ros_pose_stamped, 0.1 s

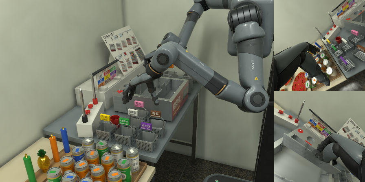R 569 -66 224, 9 0 -100, 100 0 9, 0, tips 17 40 123, 24 53 125, 6 53 124, -14 43 57. L 398 428 288, 0 0 -100, -100 0 0, 96, tips 17 13 122, 29 -106 123, 6 -107 125, -18 -107 121. Base. Camera 3 1278 741, 40 -82 -40, -91 -42 -5
right_pose: {position: {x: 0.5690, y: -0.0657, z: 0.2244}, orientation: {x: 0.706, y: 0.706, z: 0.031, w: 0.034}}
right_gripper: {position: 0.0000}
right_thumb: {thumb_x: 0.0170, thumb_y: 0.0400, thumb_z: 0.1230}
right_index: {index_x: 0.0240, index_y: 0.0525, index_z: 0.1249}
right_middle: {middle_x: 0.0056, middle_y: 0.0529, middle_z: 0.1241}
right_ring: {ring_x: -0.0136, ring_y: 0.0430, ring_z: 0.0566}
left_pose: {position: {x: 0.3976, y: 0.4279, z: 0.2876}, orientation: {x: 0.707, y: -0.707, z: 0.000, w: 0.000}}
left_gripper: {position: 0.0960}
left_thumb: {thumb_x: 0.0169, thumb_y: 0.0127, thumb_z: 0.1219}
left_index: {index_x: 0.0291, index_y: -0.1061, index_z: 0.1234}
left_middle: {middle_x: 0.0056, middle_y: -0.1070, middle_z: 0.1246}
left_ring: {ring_x: -0.0180, ring_y: -0.1070, ring_z: 0.1210}
base: {forward: 0.0000, left: 0.0000, turn_left: 0.000}

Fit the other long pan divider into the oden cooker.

right_pose: {position: {x: 0.5678, y: -0.0651, z: 0.2213}, orientation: {x: 0.707, y: 0.705, z: 0.032, w: 0.034}}
right_gripper: {position: 0.0003}
right_thumb: {thumb_x: 0.0226, thumb_y: 0.0690, thumb_z: 0.1080}
right_index: {index_x: 0.0220, index_y: 0.0326, index_z: 0.1149}
right_middle: {middle_x: 0.0056, middle_y: 0.0409, middle_z: 0.1171}
right_ring: {ring_x: -0.0135, ring_y: 0.0431, ring_z: 0.0567}
left_pose: {position: {x: 0.3971, y: 0.4279, z: 0.2877}, orientation: {x: 0.707, y: -0.707, z: 0.000, w: 0.000}}
left_thumb: {thumb_x: 0.0168, thumb_y: 0.0126, thumb_z: 0.1220}
left_index: {index_x: 0.0291, index_y: -0.1059, index_z: 0.1235}
left_middle: {middle_x: 0.0056, middle_y: -0.1069, middle_z: 0.1246}
base: {forward: -0.0001, left: 0.0000, turn_left: 0.000}
